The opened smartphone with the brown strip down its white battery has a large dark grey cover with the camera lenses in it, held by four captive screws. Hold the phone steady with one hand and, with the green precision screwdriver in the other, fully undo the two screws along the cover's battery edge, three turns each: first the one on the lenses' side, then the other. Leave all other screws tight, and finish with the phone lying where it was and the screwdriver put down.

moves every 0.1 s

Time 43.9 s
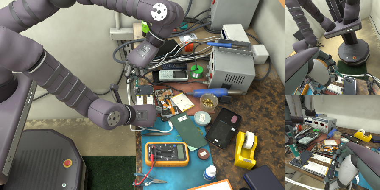C551 R504689379504586550600493504041t515502634i515581635m507535580r491532570l478532562e417575347 L496661403495600506579500561004t515468639i524450640m506448640r491471561l478467554e436602439

hold
L502502499
L502504499
L502505499
L501504500
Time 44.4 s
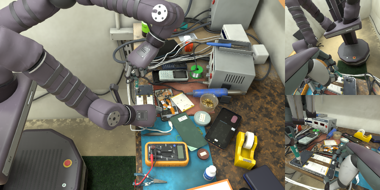C551 R504689379504586550600493504041t515503633i515581635m507535580r491532570l478532562e417575347 L497662403495600506579500561004t515468639i524450640m506448640r491471561l478467554e437603439

hold
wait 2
Rt499501501 L502500500
L502498500
Ri500499499
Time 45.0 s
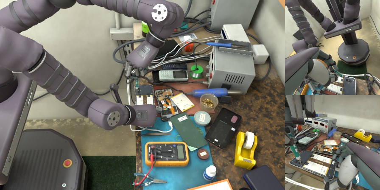C551 R504689379504586550600493504041t515502634i515581635m507535580r491532570l478532562e417575347 L497662403495600506579500561004t515468639i524450640m506448640r491471561l478467554e436603439

hold
L501501499
Rt499501500 L501502500
Rt498501499i500498500 L501504500
L501504500
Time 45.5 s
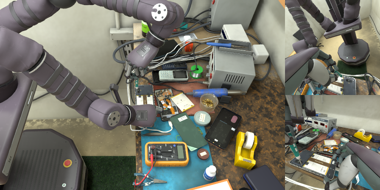C551 R504689379503587550600494504041t515503634i515582634m507535580r491532570l478532562e417575347 L496662403495600506579500561004t515468639i524450640m506448640r491471561l478467554e436603439

hold
Rt498501500
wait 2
Rt499501500i500497501 L502503500
hold
L502504500
hold
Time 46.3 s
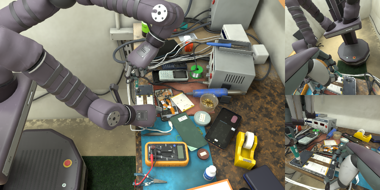C551 R504688379504586550600493504041t514502633i515581635m507535580r491532570l478532562e417575347 L497662403495600506579500561004t515468639i524450640m506448640r491471561l478467554e436603439

Rt499502500 L501504499501496500500
L501504499501489500500
L501504501500480500500
L502504502500473500500
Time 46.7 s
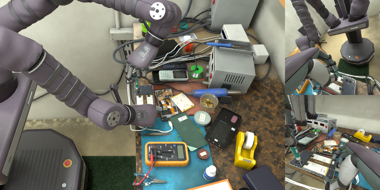C551 R504688379504586550600493504040t514503634i515581635m507535580r491532570l478532562e417575347 L496663403495600505568500573004t515468639i524451640m506448640r491471561l478467554e435601441

Ri499498499 L502503502500467500500
L501504500500462500500
Rt499501500 L501504501499457500500
L501504502499453500500
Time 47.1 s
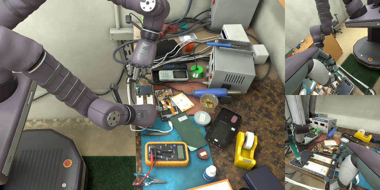C551 R504688379504586550600493504040t514503634i515581634m507535580r491532570l478532562e417575347 L496663403493600503527500596003t515468639i524451640m506448640r491471561l478467554e428594450

Ri500498500 L501504503499451500500
L500504501500450500500
L500504501500451500500
L499504500500453499500
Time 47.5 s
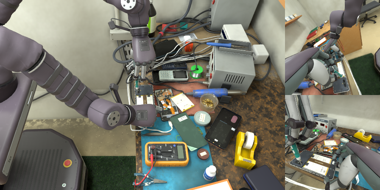C551 R504688379504586550600493504040t514503634i515581634m507535580r491532570l478532562e417575347 L496663403492600498467499594003t514468639i524451640m506447640r491471561l478467554e415581454

L500504501500458499500
L500504501500463499500
L501504501500468500500
L500504500500473500500
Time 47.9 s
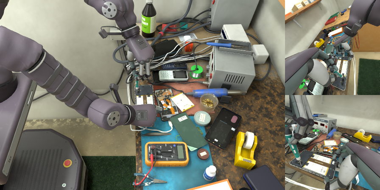C551 R504688379504586550600493504040t514503634i515581634m507535580r491532570l478532562e417575347 L496663404495600495429500570003t514468639i524451640m506447640r491471561l478467554e405570449

L500504500500476500500
Rt499500500 L500505500500478500500
L500505500500479500500
L500505500500480500500
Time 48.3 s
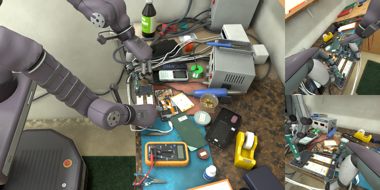C551 R504688379504586550600493504041t513502634i515581634m507535580r491532570l478532562e417575347 L496663403496600493413500549003t515468639i524451640m506448640r491471561l478467554e401565442

Ri499499501 L499504500500481500500
L499504500500483500500
L500505500500484500500
L500505500501485500500
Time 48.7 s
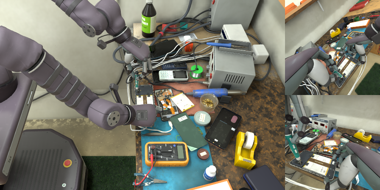C551 R504688379504586550600493504041t513502634i515581635m507535580r491532570l478532562e417575347 L496663403498600492404501529003t514468639i524451640m506447640r491471561l478467554e398561433

Ri500499500 L500505500501486500500
L501505500501486501500
L501505501500486501500
L501505501500486501500
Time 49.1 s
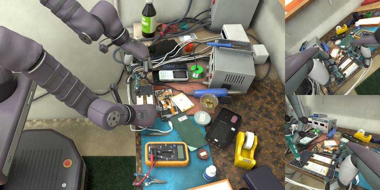C551 R504688379504586550600493504041t513502634i515581635m507535580r491532570l478532562e417575347 L496663403499600492401500512003t515468639i524451640m506447640r491471561l478467554e396559421

Rt500501500 L500505500501486500500
L500505499501486500500
Ri499500500 L499505499501486500500
Rt499501500 L500505501500485501500
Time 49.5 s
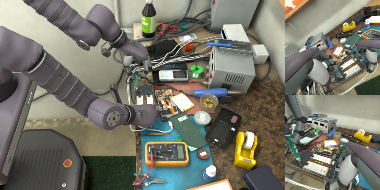C551 R504688379504586550600493504040t514503634i515581635m507535580r491532570l478532562e417575347 L496664403501600492400501495003t515468639i524451640m506447640r491471561l478467554e394558408

L500505501500484501500
L501504499501483501500
L500504499501481500500
L500505499501480500500
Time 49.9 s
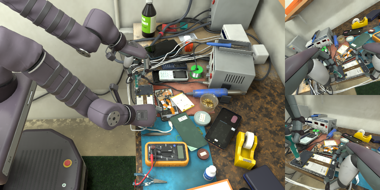C551 R504688379504586550600493504040t513503634i515581634m507535580r491532570l478532562e417575347 L496664403503600493404501473003t515468639i524451640m506447640r491471561l478467554e393561395

L500505500500483500500
L502505500500490501500
L501504500500495501500
hold
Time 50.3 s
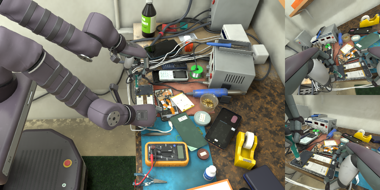C551 R504688379504586550600493504040t513503634i515581634m507535580r491532570l478532562e417575347 L496664403503600493408500462003t515468639i524451640m506447640r491471561l478467554e392564386

hold
hold
L501499500
Ri500500501 L500496501500503500500
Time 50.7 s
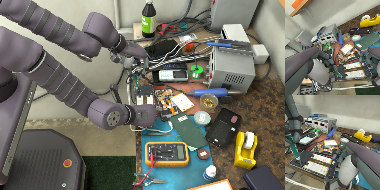C551 R504689379504586550600493504041t513503634i515582635m507535580r491532570l478532562e417575347 L496663403503600493408500461003t515468639i524451640m506447640r491471561l478467554e392564386

Ri501500500 L501490500500516501500
L501485500500531501500
L502487501500537501500
Ri499499500 L502492501500536500500
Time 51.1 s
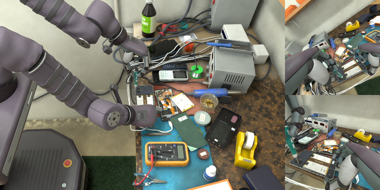C551 R504689379504587550600494504041t513503634i516582635m507535580r491532570l478532562e417575347 L496659403499600493400499495003t515467639i524451640m506447640r491471561l478467554e392558405

L503496500500533500500
L503498501499532500500e508504564
L503498502499533500500e510509553
L502499500499536500500
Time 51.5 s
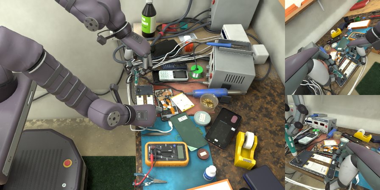C551 R504689379504586550600493504041t513503634i515582635m507535580r491532570l478532562e418575347 L496658404496600495406499535003t515467639i524451640m506447640r491471561l478467554e396559428

L502500499499539500500e516516540
L502500500498542500500
Ri500498500 L502501499498548501500
L502501499498555501500
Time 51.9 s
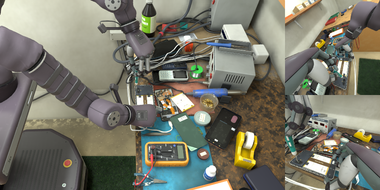C551 R504689379504587550600493504041t513503634i515582635m507535580r491532570l478532562e417575347 L496658404494600497439498579003t515467639i524451640m506447640r491471561l478467554e403566441

Ri500498499 L502501498498561501500
L502501498498564501500
L501503498499565501500
Ri500497500 L501505498499565501500
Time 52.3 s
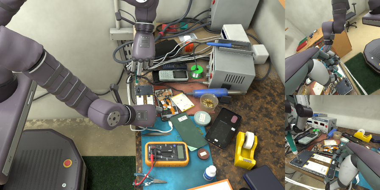C551 R504689379504587550600494504041t513503634i515582634m507535580r491532570l478532562e417575347 L496658403493600502513499599003t515467639i524451640m506447640r491471561l478467554e419580445

L501507498500565502500
L501509498500565502500
L501509498500553502500
L501507499500531502500
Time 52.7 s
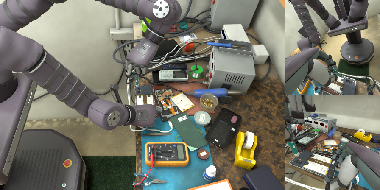C551 R504689379504587550600494504041t513503634i515582634m507535580r491532570l478532562e417575347 L496660403495600505576500565003t515467639i524451640m506447640r491471561l478467554e434595435

Ri499497500
hold
hold
hold
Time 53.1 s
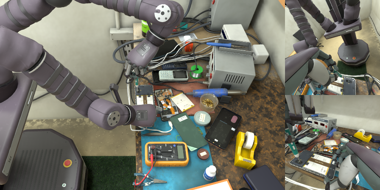C551 R504689379504586550600493504041t513503634i514582635m507535580r491532570l478532562e417575347 L496660403495600506579500561003t515467639i524451640m506447640r491471561l478467554e435598432

L501503498
L502504499499500501500
L502505498499500502500
Ri501496499 L503505499499500502500
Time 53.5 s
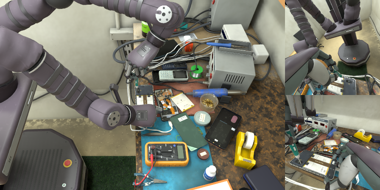C551 R504689379504586550600493504041t513503634i514582635m507535580r491532570l478532562e417575347 L496661403493600505579502561003t515467639i524451640m506447640r491471561l478467554e436599432

L502504498
hold
hold
hold
Ri500496500 L502503500
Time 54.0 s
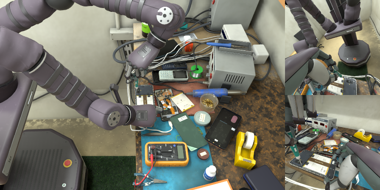C551 R504689379503587550600494504041t513502634i515582634m507535580r491532570l478532562e417575347 L496662403493600505579503561003t515467639i524451640m506447640r491471561l478467554e437600432

L502504501
L502505501
Rt500501499 L502505500
hold
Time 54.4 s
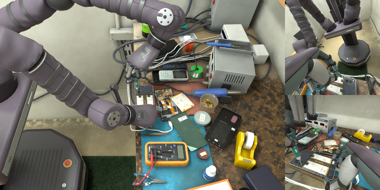C551 R504689379504587550600494504041t514502634i515581635m507535580r491532570l478532562e417575347 L497663403493600505579503561003t515467639i524451640m506447640r491471561l478467554e437600432

hold
Rt499501500i499496500 L501502500
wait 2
Ri500497499
Rt500501500 L502504500
hold
L501505500
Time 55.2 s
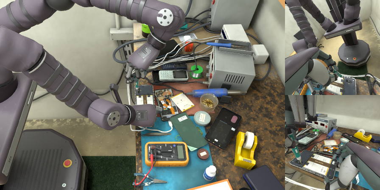C551 R504689379504586550600493504041t513502633i515581634m507535580r491532570l478532562e417575347 L497663403493600505579503561003t515467639i524451640m506447640r491471561l478467554e437600432

L502505500500499501500
L502504500500492501500
L502505500500484500500
L501505502500476500500
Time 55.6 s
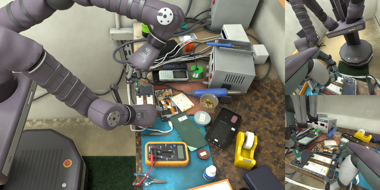C551 R504688379504586550600493504040t514502633i515581634m507535580r491532570l478532562e417575347 L497664403492600504573503568003t515467639i524451640m506447640r491471561l478467554e436599433

L501504502500470500500
L501504502500464500500
Rt500501501i500498501 L501504502500459500500
L501505502500455500500
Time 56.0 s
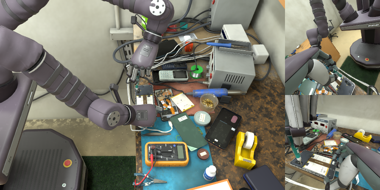C551 R504688379504586550600493504041t514502634i515581634m507535580r491532570l478532562e417575347 L497664403491600501540503592003t515467639i524451640m506447640r491471561l478467554e430592442

L500505502500452500500
L500505502500450500500
Rt499502499i499498500 L500505502500450500500
L499505502500452499500
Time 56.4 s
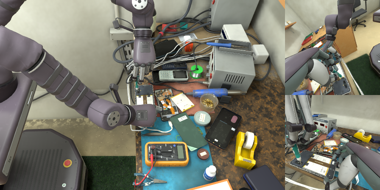C551 R504688379504586550600493504040t514502634i515581635m507535580r491532570l478532562e417575347 L496664403492600496481502598003t515467639i524451640m506447640r491471561l478467554e417579447

L498505502500454499500
L499505502500459500500
Ri500499500 L499505501500464500500
L500506500501470500500
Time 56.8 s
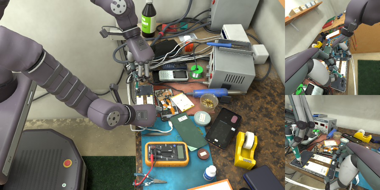C551 R504688379504586550600493504040t513503634i515581635m507535580r491532570l478532562e417575347 L496664403495600493434503575003t514467639i524451640m506447640r491471561l478467554e406569444

L500506500501474500500m500505498
L500505499501477500500
Rt499500500 L499505500500478500500
L499505500500480500500
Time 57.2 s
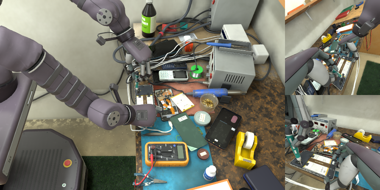C551 R504688379504586550600493504040t513503634i515581634m507535580r491532570l478532562e417575347 L496665403498600492415503552003t514467639i524451640m507446641r491471561l478467554e401563437

L500506501500482500500
L500506500501484500500
L501506500501485501500
Ri499499500 L500505499501485501500
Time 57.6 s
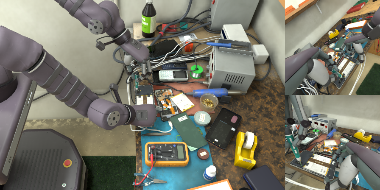C551 R504688379504586550600493504040t513503634i515581634m507535580r491532570l478532562e417575347 L496665403500600492406503533003t514467639i524451639m507446641r491471561l478467554e399560428

L500505500501486501500
L499506499501486500500
L500506501500486500500
L499506500500485500500
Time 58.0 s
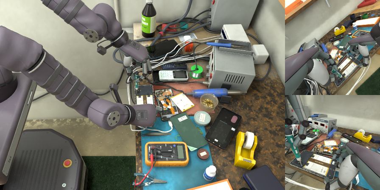C551 R504688379504586550600493504040t513503634i515581634m507535580r491532570l478532562e417575347 L496665403502600492401503517003t514467639i524451639m507446641r491471561l478467554e397559417

L501506500501486501500
Rt500501500 L501505499501491501500
Ri500500501
hold
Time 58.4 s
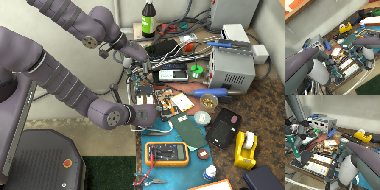C551 R504688379504586550600493504040t513503634i515581634m507535580r491532570l478532562e417575347 L496665403502600492400503504003t514467639i524452639m507446641r491471561l478467554e396559407

hold
hold
Ri499500500 L501499500
L501496500500501501500
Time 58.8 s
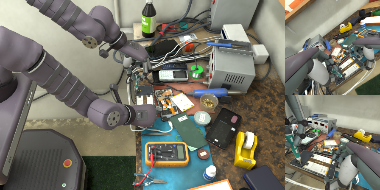C551 R504689379504586550600493504040t514503634i515582635m507535580r491532570l478532562e417575347 L496665403502600493400502504003t514467639i524451640m507446641r491471561l478467554e395559407

L501489500500511501500
L500482500500522500500
L502483503499529500500e499499567
L501489503499532499500e505505558
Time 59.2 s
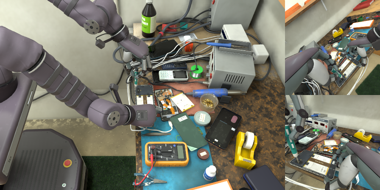C551 R504689379504587550600493504040t514503634i515582635m507535580r491532570l478532562e417575347 L495660403499600492405502530003t515467639i524451640m507446641r491471561l478467554e395558422

Rt499500500 L503495502499535500500e511511547
L503498500499538500500e516515539
Ri500499499 L503499500499545500500
L502500499499553500500
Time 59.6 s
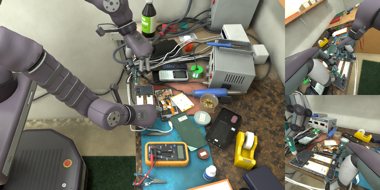C551 R504689379504587550600493504041t513503634i515582634m507535580r491532570l478532562e417575347 L496659403496600494431502572003t515467639i524451640m507446641r491471561l478467554e402564437

L502501499498560500500
L503501499498562501500
L503501499498563501500
L503501499499563501500
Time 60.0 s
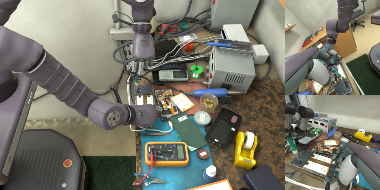C551 R504689379504587550600494504041t513502634i515582634m507535580r491532570l478532562e417575347 L496659403493600498501503600003t515467639i524451640m507446641r491471561l478467554e417577442

Ri500498500 L502504499499563501500
L502508498500563501500
L501510498500555501500
L501508498500542501500
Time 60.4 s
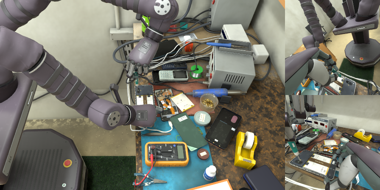C551 R504689379504587550600494504041t513502634i515582634m507535580r491532570l478532562e417575347 L496660403493600502567503574003t515467639i524451640m507446641r491471561l478467554e432593434

Ri500498501 L501506498501526501500
L501504498501513501500
hold
hold
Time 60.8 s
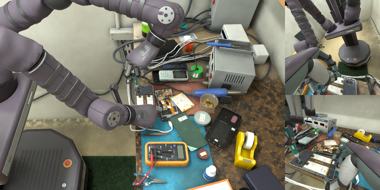C551 R504689379504586550600493504041t513502634i515581635m507535580r491532570l478532562e417575347 L496661403493600504579503562003t515467639i524451640m507446641r491471561l478467554e436598429

hold
Rt500501500 L502504501499499501500
Ri500498499 L503506501499499502500
L505508502498500503500
L504507501
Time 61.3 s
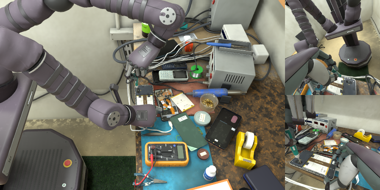C551 R504689379504587550600493504041t514502634i515582635m507535580r491532570l478532562e417575347 L496663403491600503578505562003t515467639i524451640m507446641r491471561l478467554e437600428

L503505501
hold
hold
Rt499502500 L501503499
L501504499
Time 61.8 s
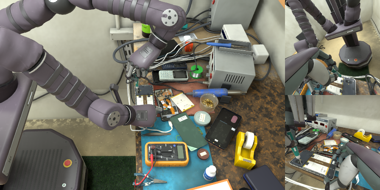C551 R504689379504587550600494504041t514502634i515582634m507535580r491532570l478532562e417575347 L497664403490599502578507562003t515467639i524451640m507446641r491471561l478467554e438601428

L501505499
L501505499
Rt500501500
hold
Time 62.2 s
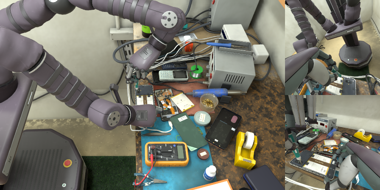C551 R504689379503587550600494504041t514503634i515582634m507535580r491532570l478532562e417575347 L497665403490599502578507562003t515467639i524451640m507446641r491471561l478467554e438601428

hold
Ri500497500 L502500500
L502498500
hold
hold
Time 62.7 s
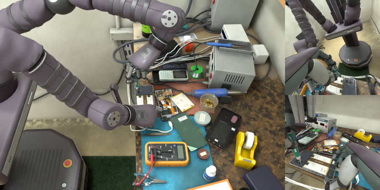C551 R504689379504587550600494504041t514503634i515582635m507535580r491532570l478532562e417575347 L497664403490599502579507562003t515467639i524451640m507446641r491471561l478467554e438601428

hold
L501503500
L501504500
L501505500
Rt499500500
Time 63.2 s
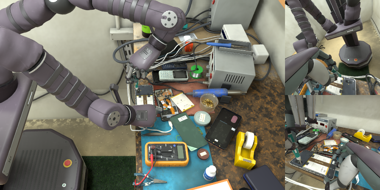C551 R504689379504587550600494504041t514503634i515582635m507535580r491532570l478532562e417575347 L497665403490599502578507562003t515467639i524451640m507446641r491471561l478467554e438601428

hold
L502502500
Ri500497500
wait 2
L501500500
Rt500501500 L501498500
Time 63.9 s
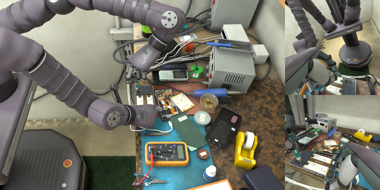C551 R504689379504586550600493504041t514502634i515581635m507535580r491532570l478532562e417575347 L497665403490599502578507562003t515467639i524451640m507446641r491471561l478467554e438601428

hold
hold
hold
Rt499502499 L502502500
L502504500
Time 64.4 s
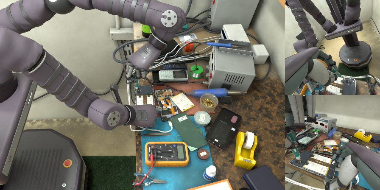C551 R504689379504587550600493504041t514502634i515581635m507535580r491532570l478532562e417575347 L497664403490599502578507562003t515467639i524451640m507446641r491471561l478467554e438601428

hold
L501504500
hold
Ri499497499
Rt499501500
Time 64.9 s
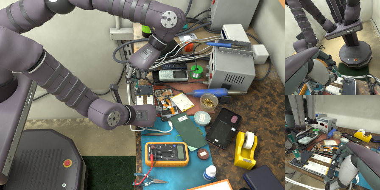C551 R504689379504586550600493504040t514503633i515581635m507535580r491532570l478532562e417575347 L497665403490599502578507562003t515467639i524451640m507446641r491471561l478467554e438601429

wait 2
L502503499
L502505499
Rt500500501i501497500
L502505500500498501500
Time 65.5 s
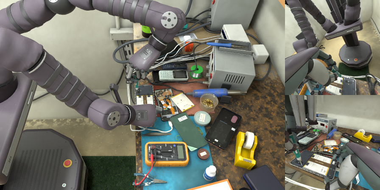C551 R504688379504586550600493504041t513503634i515581634m507535580r491532570l478532562e417575347 L497665403490599502578507562003t515467639i524451640m507446641r491471561l478467554e438602428

L502505501500492501500
L502505501500484501500
Ri499498500 L501505502500476500500
Rt499502499 L501505502500470500500
